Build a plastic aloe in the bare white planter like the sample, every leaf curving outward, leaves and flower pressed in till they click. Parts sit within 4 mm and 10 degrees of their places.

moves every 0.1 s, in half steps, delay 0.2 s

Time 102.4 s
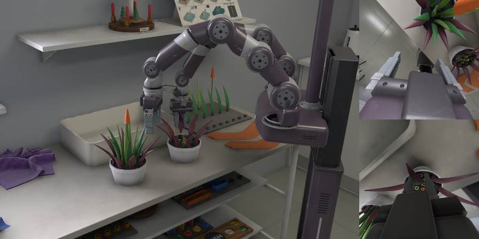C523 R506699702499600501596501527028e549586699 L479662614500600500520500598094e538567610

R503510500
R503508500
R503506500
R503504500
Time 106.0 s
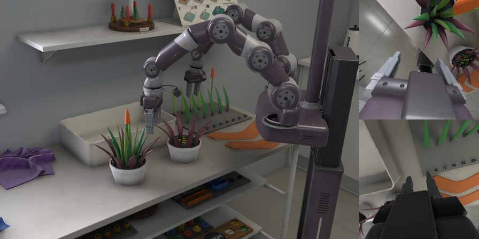C523 R521680766489598514581501559037e566574730 L480662615500600500520500598094e538567610

R497536552
R498532523504498501500
R499518507
R500506500
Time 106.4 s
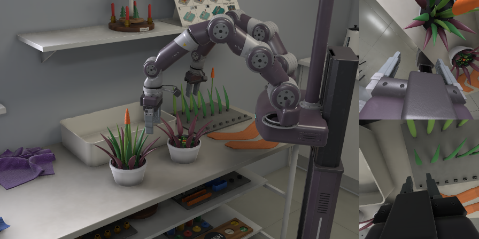C523 R520688779487598515578500563037e565582738 L479662615500600500520500598094e538567610

hold
hold
hold
hold
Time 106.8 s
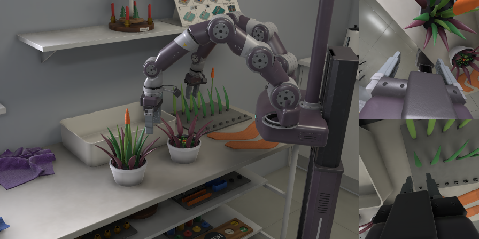C523 R520689779487598516578500563037e564583738 L480662615500600500520500598094e538567610

hold
hold
hold
R499508501
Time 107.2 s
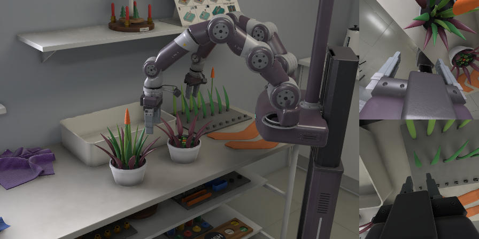C523 R520689779487598516578500563037e564583738 L479662615500600500520500598094e538567610

R497524506
R493546513
R489564517
R488570519
